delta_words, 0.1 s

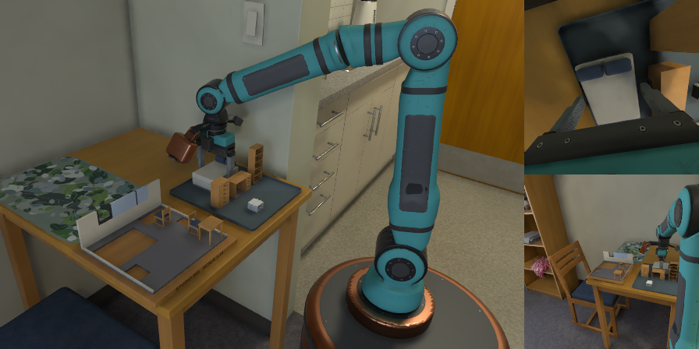R -109 596 1122, 0 100 1, 83 0 -56, 99. Camera 1395, 2 48 88, 100 -5 0

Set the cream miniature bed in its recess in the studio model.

R down 7 tipaway 0
